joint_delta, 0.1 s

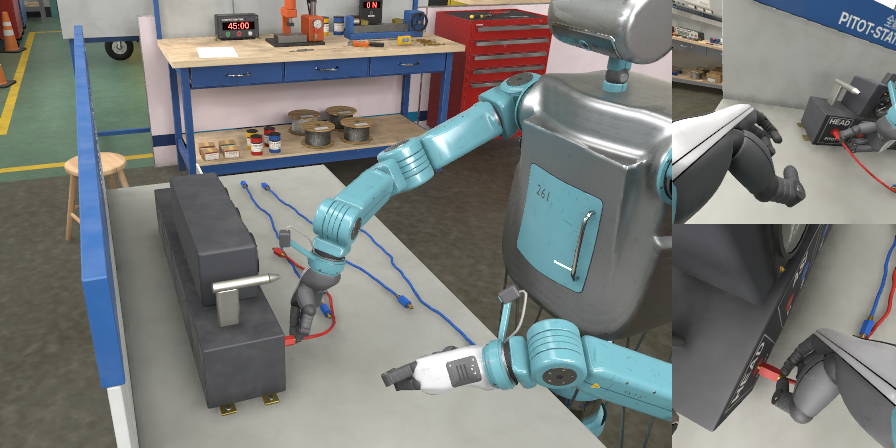R joints 74 1 -69 51 50 -74 152, 647 6 52, 39 65 -65, -1 -71 -71, 0, tips 16 37 107, 19 55 109, 7 45 63. L joints 21 36 -11 107 60 -51 46, 540 195 116, 15 -81 -57, -98 -18 0, 24, tips 16 -19 106, 17 -74 107, 6 -44 74. Torso joints 327. Base. Camera 907 838 710, -33 -84 -44, -93 36 2

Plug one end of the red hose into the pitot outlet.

R506490504471503510482500t504515491i503485491m500500500 L502499499497501500499501t500500500i500500501m500500501 B500500500
